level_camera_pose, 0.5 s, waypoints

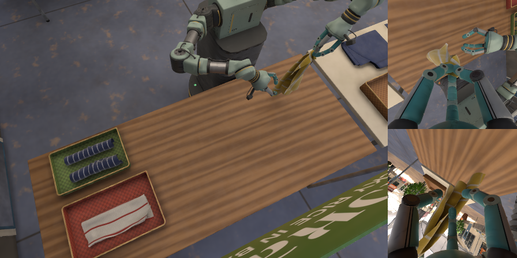R 389 941 594, 75 66 3, -22 20 95, 44, tips 0 -30 147, 26 15 147, -26 15 147. L 528 759 658, -35 91 -23, -75 -42 -51, 0, tips 0 7 148, 7 0 147, -8 -5 148. Base. Camera 1203, 0 93 37, 100 -1 0
R597735399575566503478520595044t500500500i500500500m500500500 L632690415465591477425458449000t500500500i500500500m500500500 B500500500

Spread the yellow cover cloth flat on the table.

R596732404580560508479516596044 L630689415461591483417458463021t500480488i475510482m527516480
